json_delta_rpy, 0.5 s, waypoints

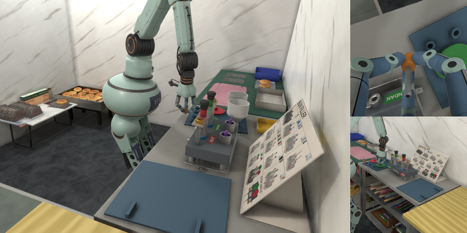R 306 -132 100, -3 21 -98, 72 68 12, 13, tips 0 -14 145, 12 7 145, -13 7 145. Base. Camera 605 -1171 543, -29 86 -41, 94 34 5

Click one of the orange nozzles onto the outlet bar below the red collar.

{"arm": {"position": {"x": -5.4, "y": -68.6, "z": -6.3}, "rotation": {"roll": 31.0, "pitch": 6.7, "yaw": -40.5}, "grip": 0.00, "thumb": {"thumb_x": 0.0, "thumb_y": 18.7, "thumb_z": -10.2}, "index": {"index_x": -23.5, "index_y": -13.5, "index_z": -16.0}, "middle": {"middle_x": 24.0, "middle_y": -13.7, "middle_z": -16.1}}, "base": {"forward": -0.1, "left": -0.2, "turn_left": 0.0}}
